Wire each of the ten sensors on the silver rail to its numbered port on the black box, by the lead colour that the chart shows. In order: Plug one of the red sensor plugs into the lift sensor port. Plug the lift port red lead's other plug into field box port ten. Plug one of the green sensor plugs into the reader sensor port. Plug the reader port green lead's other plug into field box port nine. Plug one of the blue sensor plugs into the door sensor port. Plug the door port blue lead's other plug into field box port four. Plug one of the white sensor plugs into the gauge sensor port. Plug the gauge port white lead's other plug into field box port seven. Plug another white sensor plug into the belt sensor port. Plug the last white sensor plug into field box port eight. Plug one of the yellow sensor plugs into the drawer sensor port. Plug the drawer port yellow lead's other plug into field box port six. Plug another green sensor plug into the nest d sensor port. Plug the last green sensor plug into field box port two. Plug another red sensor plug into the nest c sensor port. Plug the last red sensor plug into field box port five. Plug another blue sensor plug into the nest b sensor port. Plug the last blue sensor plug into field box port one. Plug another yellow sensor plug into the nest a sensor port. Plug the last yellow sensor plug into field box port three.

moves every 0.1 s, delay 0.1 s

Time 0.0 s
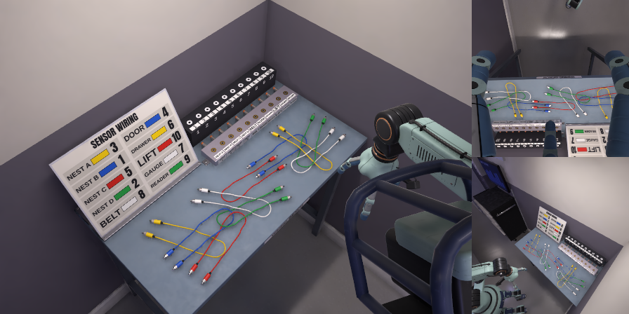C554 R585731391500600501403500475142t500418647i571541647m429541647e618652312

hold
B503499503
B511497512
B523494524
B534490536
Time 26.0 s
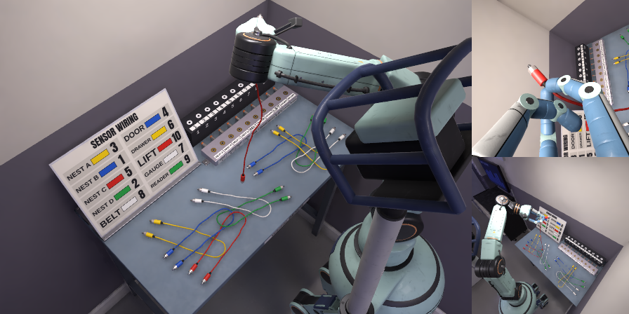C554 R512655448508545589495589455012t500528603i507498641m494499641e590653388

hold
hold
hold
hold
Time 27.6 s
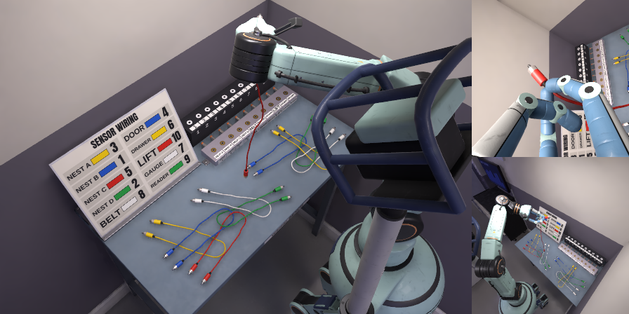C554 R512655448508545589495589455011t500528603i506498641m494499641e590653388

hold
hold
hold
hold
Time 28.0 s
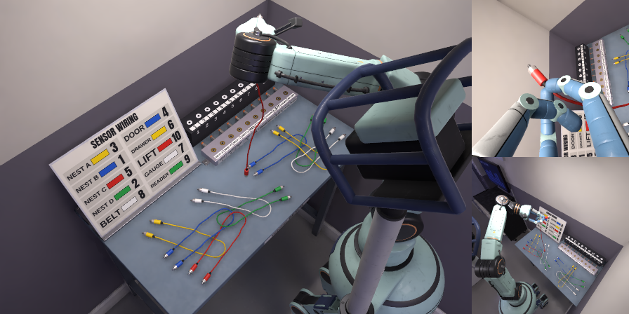C554 R512655448508545589495589455011t500528603i506498641m494499641e590653388

hold
hold
hold
hold
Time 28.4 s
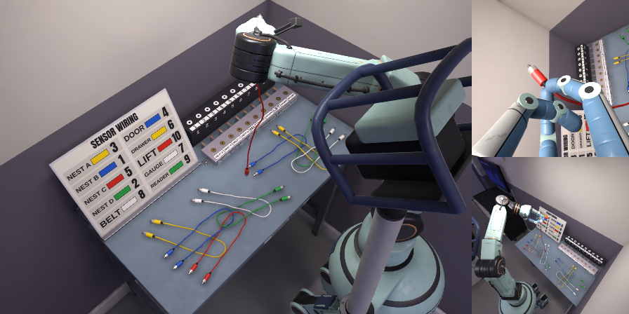C554 R512655448508545589495589455011t500528603i506498641m494499641e590653388

hold
hold
hold
Rt500500498i486498491
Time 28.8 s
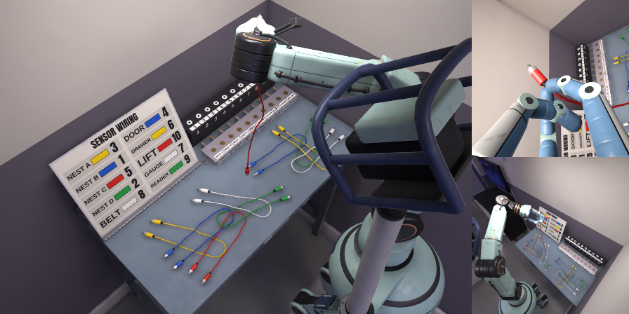C554 R512655448508545589495589455011t500528603i506498641m494499641e590653388

Rt500500497i486497490
Rt500500498
Ri485496490
hold
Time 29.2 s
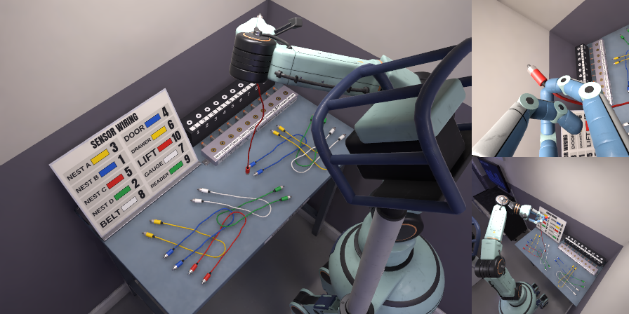C554 R512655448508545589495589455011t500528600i506498641m494498641e590653388

Rt500500501
hold
hold
hold
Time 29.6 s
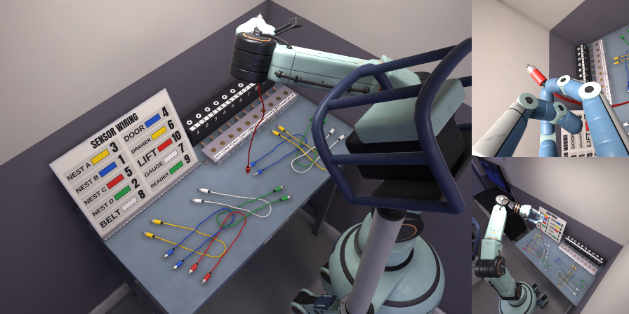C554 R512655448508545589495589455011t500528601i506498641m494498641e590653388

hold
hold
hold
hold
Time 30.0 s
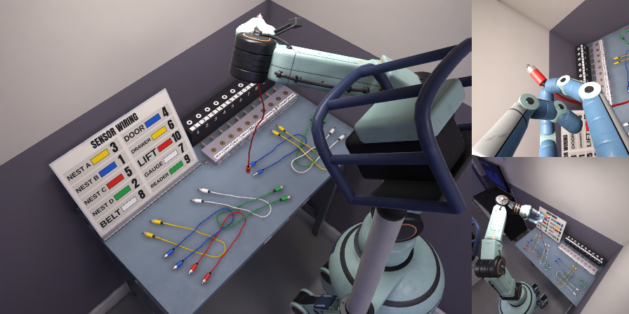C554 R512655448508545589495589455011t500528601i506498641m494498641e590653388

hold
hold
hold
hold
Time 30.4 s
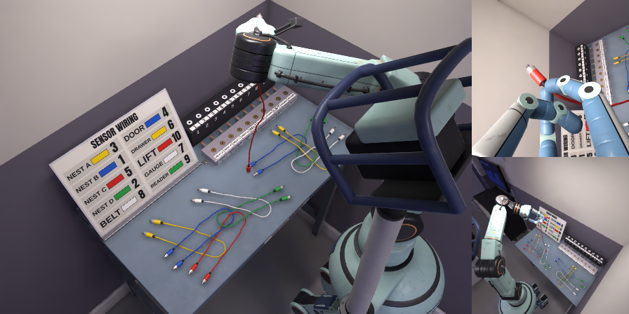C554 R512655448508545589495589455011t500528601i506497641m494498641e590653388

hold
Rt500500501
Ri485496490
Rt500500499i485496489
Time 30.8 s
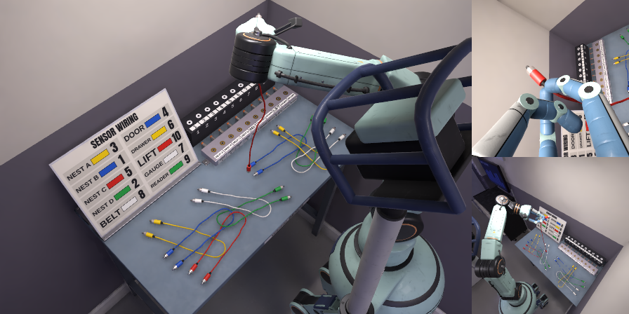C554 R512655448508545589495589455011t500528602i506497641m494497641e590653388

Rt500500498
R499506500
R499517500i485495489
R499528500499502503500
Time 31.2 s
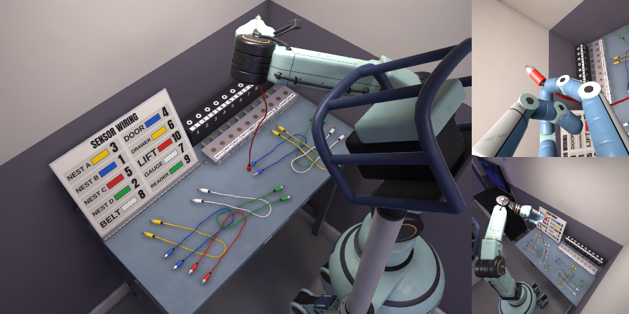C554 R512656448508545589495589455012t500528600i506497640m494497640e590653388

R500536500496507511500
R500543501493511518500
R500551503492512520500
R501558505492513520500
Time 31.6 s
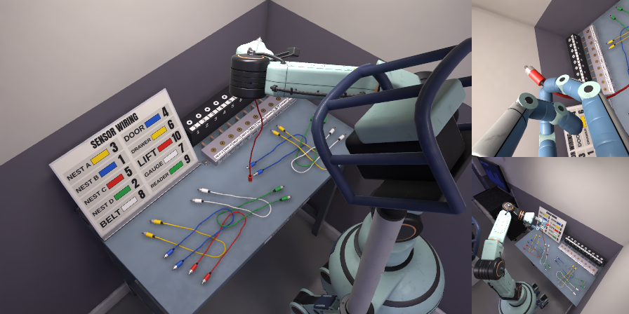C554 R512674448509553584474583451012t500528600i506496640m494496640e592653389

R502562507492514521500
R503562511492513522500
R505561516491513522500i485496489
R507556521491513522500
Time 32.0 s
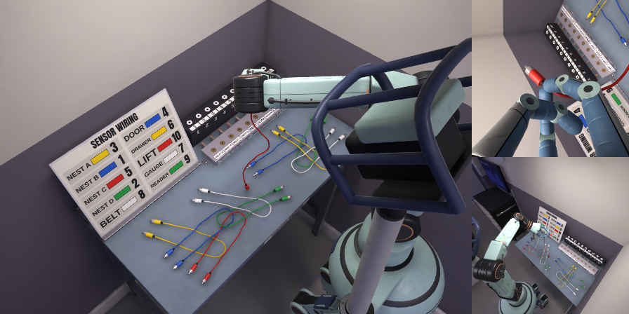C554 R512698451507563577444567451012t500528600i506495640m494496640e594652389

R508552525491513522500
R509547529491513522500t500500501i485496489
R511542534492514522500
R512537540492513522500
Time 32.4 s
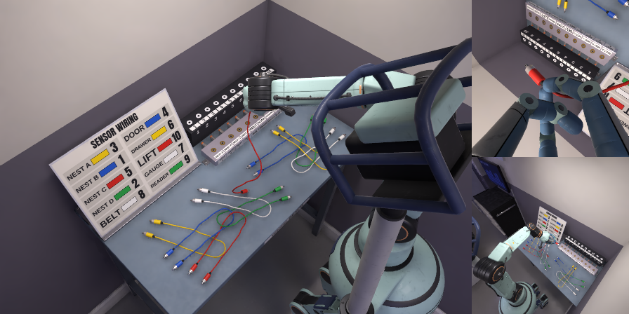C554 R516724464498575566414533460013t500528600i506495640m495496640e594652389

R512534544492513522500
R514532549492513521500
R515532552492513521500
R515531555492513522500
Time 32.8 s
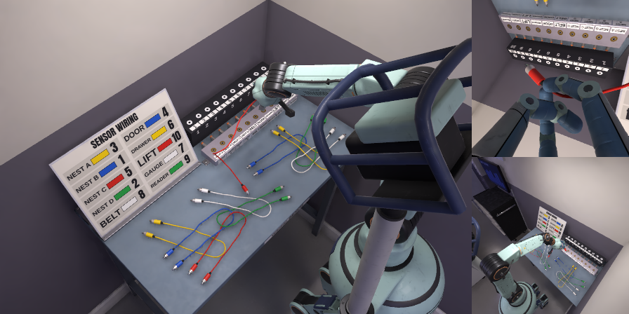C554 R520738481487580558403503475013t500528601i507494639m495496640e590653393

R515530556493513522500
R515529553494513520500
R513526545495511518500
R511523539495509516500
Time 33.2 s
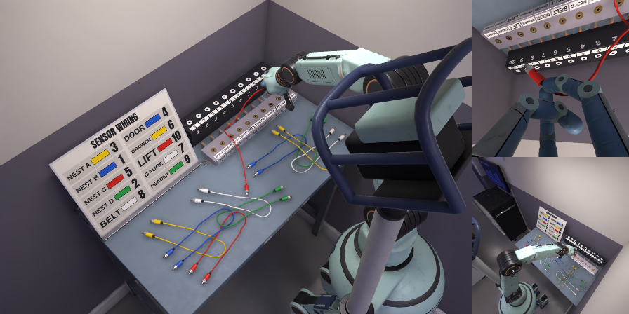C554 R527754506471581552406467499013t500528601i507494639m495496640e584658408

R509523534495509516500
R508524531496509516500
R508526530496509515500
R507531530495510516500
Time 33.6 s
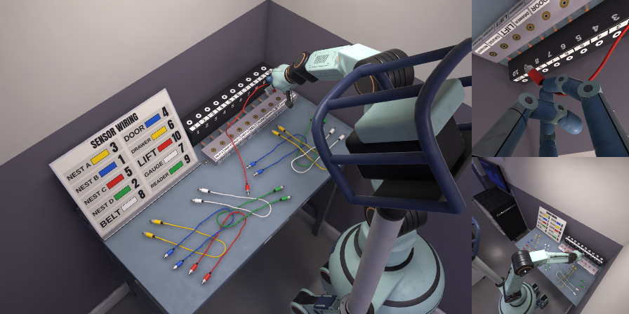C554 R531763519461577550415449514013t500528601i507494639m495496640e582664422

R507536531495510517500
R507537529495510516500
R506534525496509515500
R504528519497508514500
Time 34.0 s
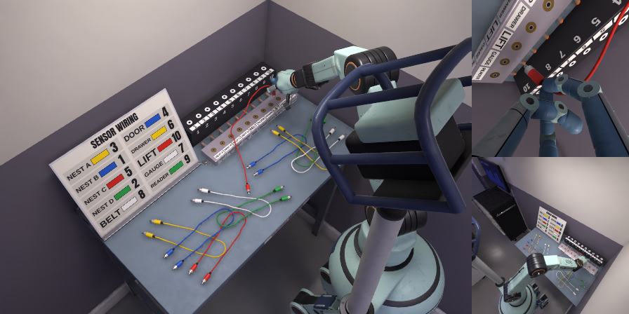C554 R534780533451571551435432533013t500528601i506494639m495497640e581675438

R503523514497506512500
R501516509498504508500
R500509505
R500504502
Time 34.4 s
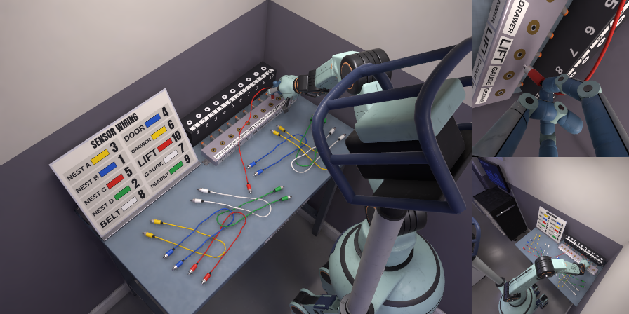C554 R536789539445566552449425541013t500528601i506494639m495497640e582684448

R500501500
hold
hold
hold
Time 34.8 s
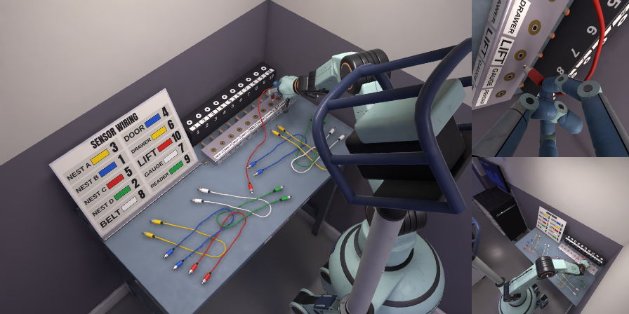C554 R536790539445565552449425541013t500528601i507494639m495497640e582685448

hold
hold
hold
R500502500499500502500
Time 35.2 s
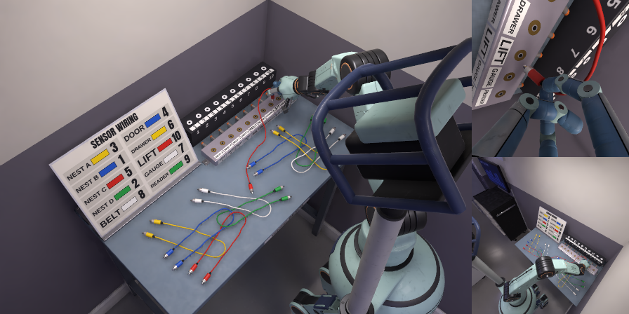C554 R536790539445565552449425541013t500528601i507494639m495497640e582685448

R500505500498500504500
R500507501497500505500
R500507501497500505500
R500506500498500504500
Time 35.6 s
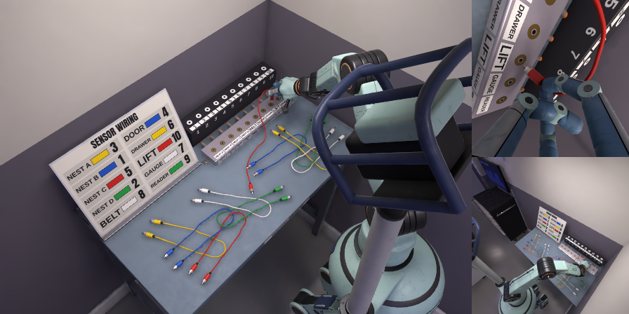C554 R535791539442564550452423543013t500528601i507494639m495497640e582687450

R500504500499500503500
hold
hold
hold
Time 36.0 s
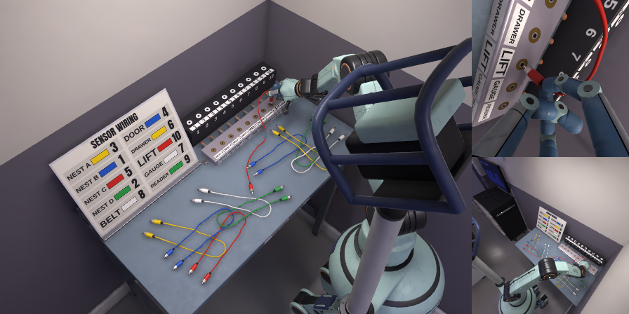C554 R535793539439563549456422545013t500528601i507494639m495497640e583689452

hold
hold
hold
hold
